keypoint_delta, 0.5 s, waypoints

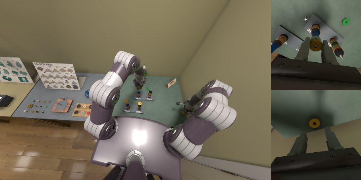R 479 847 272, 21 98 -3, 18 -1 98, 49. L 35 723 462, 0 100 0, 92 0 39, 33. Base. Camera 908, 0 86 52, 100 0 0

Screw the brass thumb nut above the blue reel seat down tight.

R500500500 L500501500500499484501499514 B500500500
